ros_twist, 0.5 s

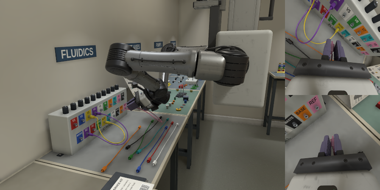R 497 -218 84, 71 -41 -57, -50 -86 0, 13. L 492 24 167, 81 21 -55, 43 -85 30, 13. Base. Camera 52 976 494, 35 -90 -25, -93 -36 -2

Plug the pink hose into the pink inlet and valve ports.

right_twist: {linear: {x: 0.127, y: -0.041, z: 0.009}, angular: {x: 0.00, y: 0.00, z: 0.68}}
right_gripper: {position: 0.000}
left_twist: {linear: {x: 0.131, y: -0.224, z: 0.007}, angular: {x: -0.16, y: -0.05, z: -0.58}}
left_gripper: {position: 0.000}
cmd_vel: {linear: {x: 0.000, y: 0.000}, angular: {z: 0.000}}
